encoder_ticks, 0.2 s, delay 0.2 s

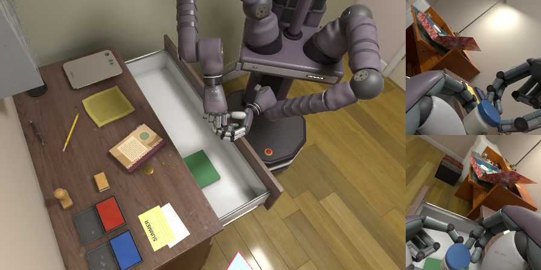R joints 67 25 54 114 143 -19 163, 549 -275 333, 0 1 -100, 94 35 1, 22, tips 18 19 139, 22 64 141, 6 48 136, -9 37 58, -23 35 52. L joints 1 84 25 108 161 80 -135, 543 -266 295, 39 -92 0, -92 -39 0, 31, tips 16 -19 139, 21 -65 140, 8 -66 141, -9 -37 57, -23 -36 52. Torso joints 511. Camera 1160 -272 1171, -54 -4 -84, -16 98 6
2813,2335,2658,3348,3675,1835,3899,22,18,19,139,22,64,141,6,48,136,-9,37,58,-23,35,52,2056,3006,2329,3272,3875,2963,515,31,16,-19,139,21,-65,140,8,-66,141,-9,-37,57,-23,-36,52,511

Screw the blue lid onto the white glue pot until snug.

2811,2338,2659,3348,3673,1835,3896,25,18,17,139,22,66,141,6,50,136,-9,37,58,-23,35,52,2054,3007,2331,3271,3877,2964,513,16,20,-49,131,20,-46,133,7,-52,135,-9,-37,57,-23,-36,52,511
